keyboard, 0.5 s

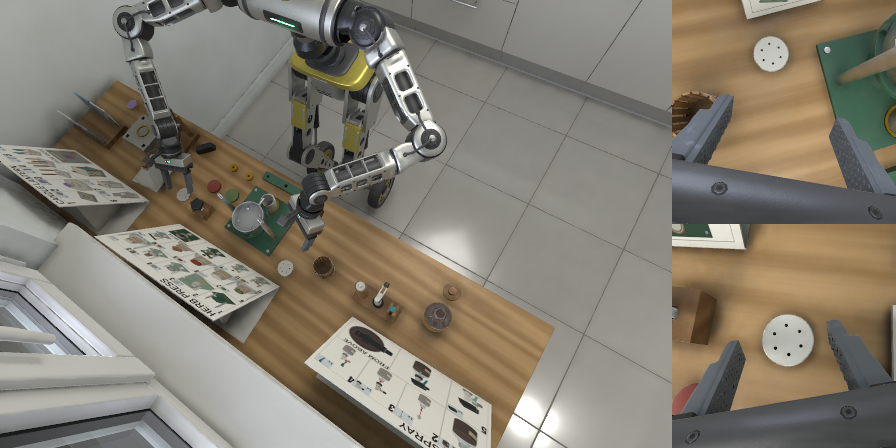R -677 1086 568, -13 82 -56, -97 0 24, 70. L -241 997 351, -41 88 -24, -49 1 87, 82. Base. Camera 1128, -12 93 35, 99 13 0

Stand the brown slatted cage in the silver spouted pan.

L> d60 f39 s54 k3 q15 j5
